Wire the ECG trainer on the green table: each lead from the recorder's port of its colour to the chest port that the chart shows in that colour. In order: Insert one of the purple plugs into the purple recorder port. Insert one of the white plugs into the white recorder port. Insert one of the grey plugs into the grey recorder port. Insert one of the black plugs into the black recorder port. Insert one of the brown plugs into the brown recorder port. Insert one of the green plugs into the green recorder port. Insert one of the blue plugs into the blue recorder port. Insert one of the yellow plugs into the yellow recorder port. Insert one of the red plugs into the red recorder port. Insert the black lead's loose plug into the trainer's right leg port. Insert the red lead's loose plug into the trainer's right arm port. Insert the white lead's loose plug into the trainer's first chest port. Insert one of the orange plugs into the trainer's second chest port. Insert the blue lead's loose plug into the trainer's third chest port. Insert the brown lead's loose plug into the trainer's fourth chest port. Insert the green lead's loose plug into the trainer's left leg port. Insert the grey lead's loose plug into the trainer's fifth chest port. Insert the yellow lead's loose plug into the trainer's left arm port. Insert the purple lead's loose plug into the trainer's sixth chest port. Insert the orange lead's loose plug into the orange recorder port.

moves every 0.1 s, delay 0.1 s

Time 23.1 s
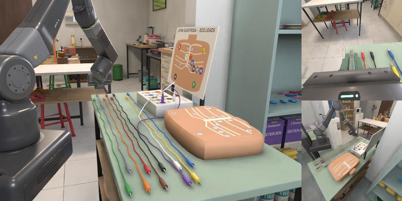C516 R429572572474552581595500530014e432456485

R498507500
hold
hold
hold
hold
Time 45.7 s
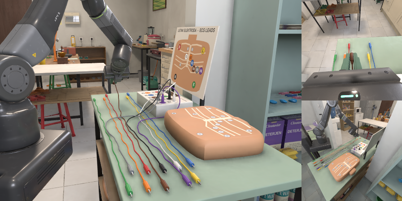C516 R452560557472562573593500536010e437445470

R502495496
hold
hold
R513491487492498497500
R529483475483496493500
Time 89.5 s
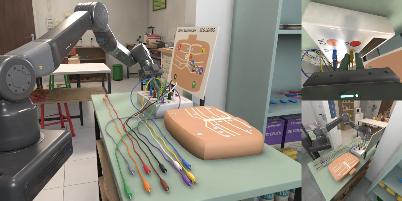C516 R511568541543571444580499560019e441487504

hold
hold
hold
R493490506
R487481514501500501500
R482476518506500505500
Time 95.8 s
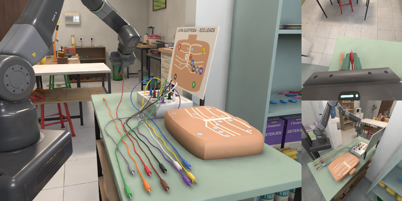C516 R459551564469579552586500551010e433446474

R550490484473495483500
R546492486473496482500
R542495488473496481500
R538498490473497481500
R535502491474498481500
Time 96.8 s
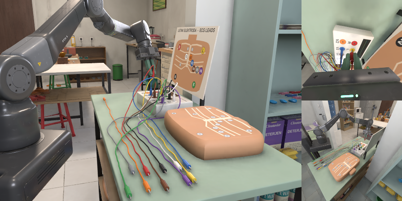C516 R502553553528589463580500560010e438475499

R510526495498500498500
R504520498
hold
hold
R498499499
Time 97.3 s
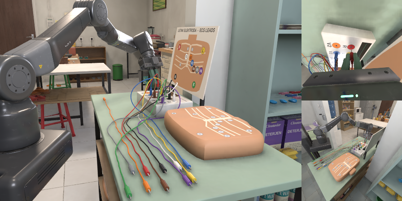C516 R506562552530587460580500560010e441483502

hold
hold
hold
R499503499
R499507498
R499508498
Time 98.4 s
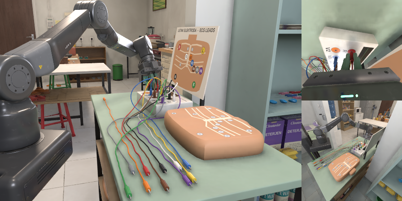C516 R506568552530586460580500560010e441485503

hold
hold
R499502499
R499498499
R499497499
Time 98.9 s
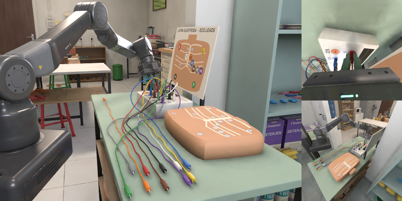C516 R506569552531586460580500560010e441486504

hold
hold
hold
R499497499500500500514
R499497499500500500508
hold
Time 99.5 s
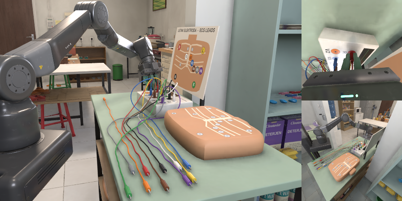C516 R506569552530587460580500560010e441486503

hold
hold
hold
hold
hold
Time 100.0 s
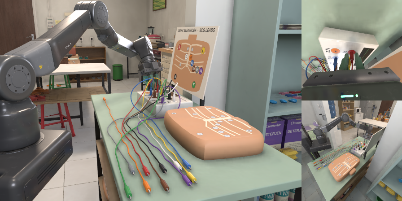C516 R506569552530587460580500560018e441486503

R495487503
R491474506500499500500
R489462504503494501500
R490456496505488504500
R492455479508481508500
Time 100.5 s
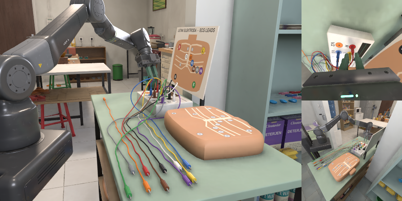C516 R503556554531588465576500566018e438480501

R495460464510475511496
R497470451509473513500
R498481445508473513500
R499489443506473514506
R498492442504473515500
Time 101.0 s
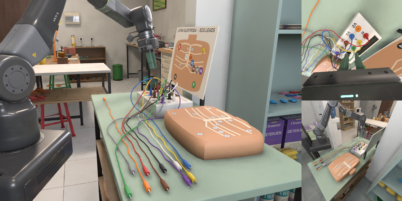C516 R501540530521598492537500593018e435447474

R499495442503472516500
R499496441501472516500
R499497441499473516500
R498498441498473516500
R498500441496472516500
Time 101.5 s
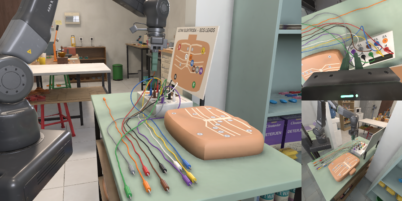C516 R502538498493600499485500599014e438436453

R498501441494472515500
R499502441492472514500
R499503441491472514500
R499505441489472513500
R499507441488472512500
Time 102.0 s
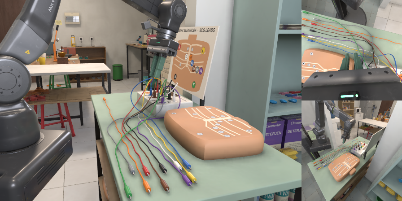C516 R502540466472593478437499577014e445437446

R499509442487472510500
R500511442486472509500
R500515443485472507500
R500518444484472505500
R500523446483472504500
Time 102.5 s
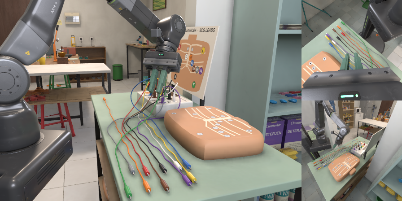C516 R502547434478579443406499535014e450438444

R501528449483472502500
R502533455483472500500
R502536461484473499500
R502537471486476498500
R502535480489480498500
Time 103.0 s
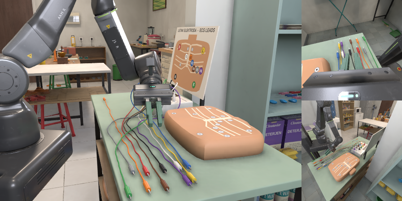C516 R502564409512557419401500486014e460445447

R502531488494487498500
R502525492
R501514496500498499500
hold
R499500500
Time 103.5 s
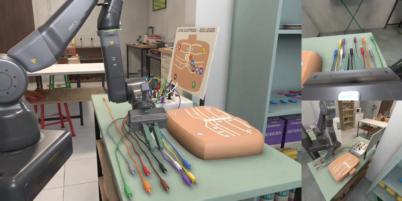C516 R503577403526550417405500470014e474458449

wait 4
R500499501
hold
hold
hold
R503502489500501500500
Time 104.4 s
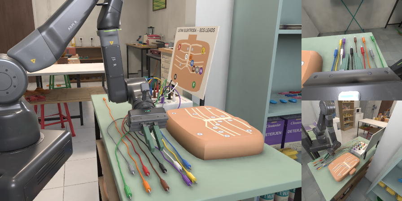C516 R503577404526550418405500470014e474458449

R506505480
R506507479500501500500
R504508484
R503509489
R502509493
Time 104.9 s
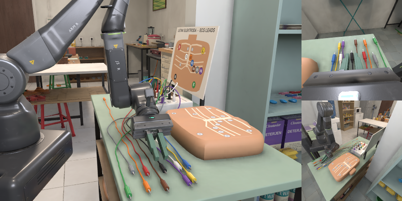C516 R506580396525550417404500471014e480461442

R500508496
R499507498500500500486
hold
hold
hold
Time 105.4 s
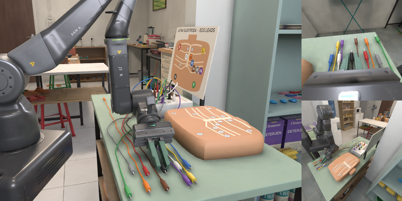C516 R507584394525550417404500471014e484465441

hold
hold
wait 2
R498489504
R498479507501500500500
R497471509506502501500
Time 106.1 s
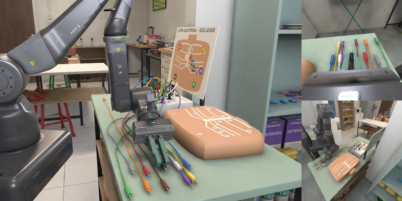C516 R507581395525550417404500471011e482463441

R497466511512503503500
R496460514518504505500
R495458517521505505500
R497462522521505505500
R499471524518504504500
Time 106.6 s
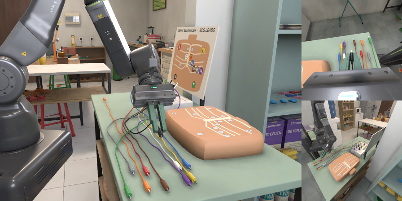C516 R505561402515574434402500478011e457439435

R500484516511503503500
hold
hold
hold
hold
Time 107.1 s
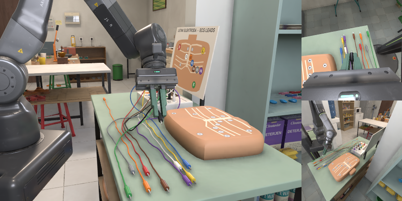C516 R505555408510583445402499481011e446433431

R499499500
R501495510506501500500
R505487527516503502500
R508483541524505504500
R510485549528506504500
R512488552530507503500
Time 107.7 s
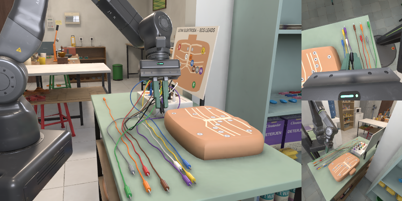C516 R507550418506593463401500485011e441430429

R514491552530507503500
R514494551530506502500
R514498550531506501500
R513504549531506500500
R512512547531506500500
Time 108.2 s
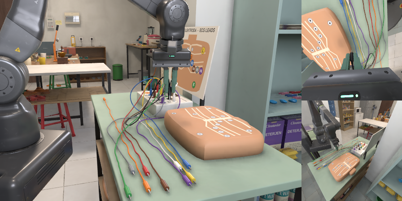C516 R514547446499599517400500497011e442431427

R510519540524505499500
R508525530514504499500
R504528520
R501527510
R500519504
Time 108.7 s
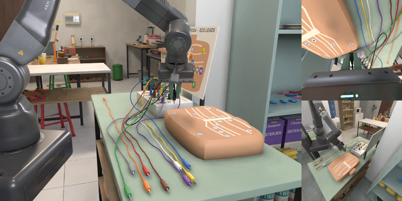C516 R520558466502587550400500505011e455437430

R499508501
hold
hold
R499500499
hold
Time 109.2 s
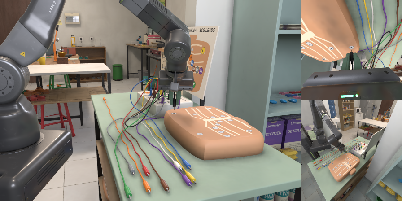C516 R520563467503587550400500505011e458439431

hold
hold
hold
hold
hold
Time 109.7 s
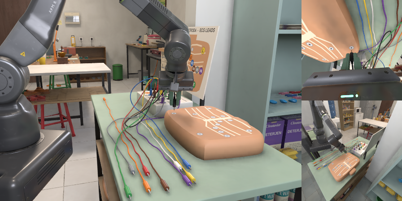C516 R520563467502587550400500505011e458439431

hold
R499503500
R499507501
R499508501
R499508500
R500510500
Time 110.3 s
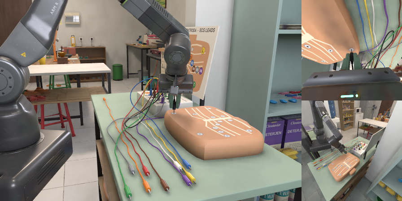C516 R520566467502587550400500505011e460441432

R500512499
R499511499500500500500
R499510500
hold
R499505500
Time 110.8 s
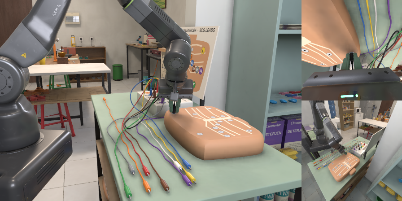C516 R520569467502586551400500505011e463443432

R499501500
R499498500
R499497500
hold
hold
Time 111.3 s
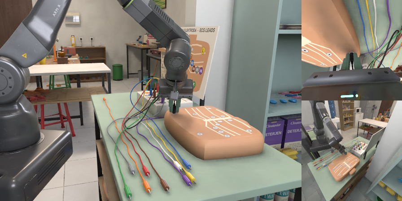C516 R520569467502587550400500505011e463443432

R499497499500500500514
R499497499500500500508
hold
hold
hold
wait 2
